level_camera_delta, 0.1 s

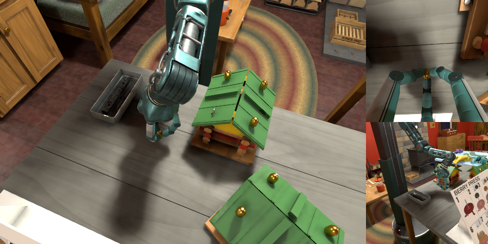R -54 544 338, -3 100 -9, 58 -5 -81, 11, tips 0 -14 151, 12 7 151, -11 6 151. Base. Camera 590, 2 82 57, 100 -2 0

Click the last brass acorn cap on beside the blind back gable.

R484490476493546497533t500537472i458475455m541476456 B500500500
